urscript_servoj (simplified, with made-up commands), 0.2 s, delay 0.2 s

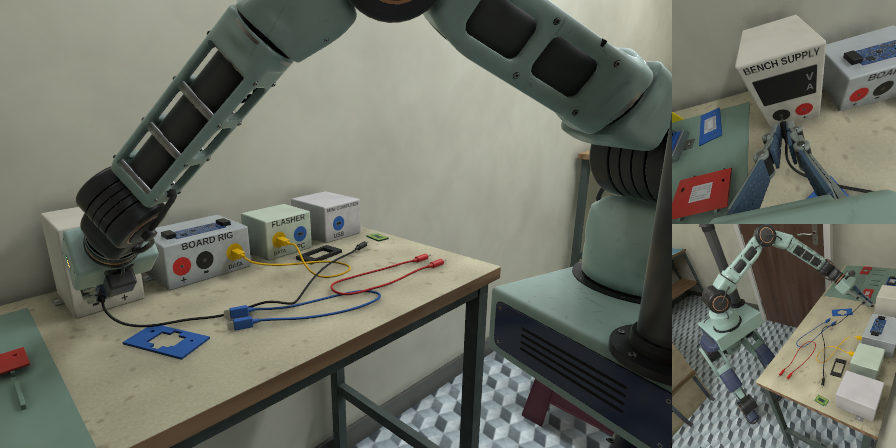R joints -82 55 -23 83 117 -29 111, 464 589 58, 77 20 -60, 26 -97 1, 11. Torso joints 263. Camera -280 525 340, 88 -39 -28, -42 -91 -4
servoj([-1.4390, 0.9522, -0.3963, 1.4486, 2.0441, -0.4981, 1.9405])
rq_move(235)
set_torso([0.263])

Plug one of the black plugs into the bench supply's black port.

servoj([-1.4053, 0.9696, -0.3798, 1.4087, 2.0527, -0.4987, 1.9098])
rq_move(255)
